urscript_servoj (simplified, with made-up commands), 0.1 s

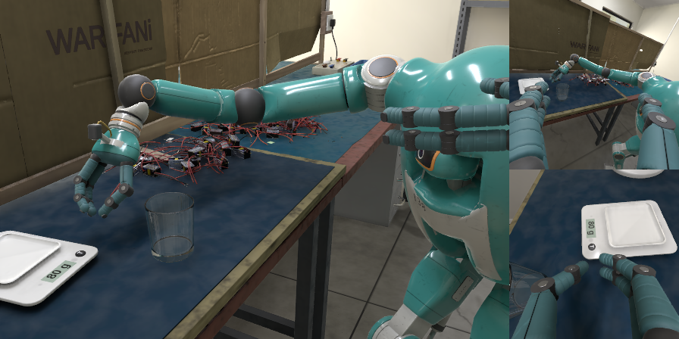R joints 86 56 -30 67 81 -68 68, 743 -239 904, 50 45 -74, 67 -74 0, 15, tips 0 -17 145, 12 15 146, -12 15 146. L joints 63 56 25 100 -50 89 -110, 452 232 1160, 4 -99 -10, -98 -6 16, 126, tips 0 75 145, 12 -74 147, -12 -74 147. Torso joints 371. Camera 850 546 1277, -44 -81 -38, -88 48 0
right: servoj([1.4942, 0.9817, -0.5211, 1.1729, 1.4186, -1.1889, 1.1836])
right: rq_move(225)
right: set_thumb([0.000, -0.017, 0.145])
right: set_index([0.012, 0.015, 0.146])
right: set_middle([-0.012, 0.015, 0.146])
left: servoj([1.1057, 0.9824, 0.4420, 1.7493, -0.8752, 1.5566, -1.9198])
left: rq_move(0)
left: set_thumb([0.000, 0.075, 0.145])
left: set_index([0.012, -0.074, 0.147])
left: set_middle([-0.012, -0.074, 0.147])
set_torso([0.371])

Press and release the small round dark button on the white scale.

right: servoj([1.5212, 0.9416, -0.5382, 1.1378, 1.3950, -1.1794, 1.1896])
right: rq_move(224)
right: set_thumb([0.000, -0.018, 0.145])
left: servoj([1.1059, 0.9821, 0.4419, 1.7483, -0.8752, 1.5570, -1.9203])
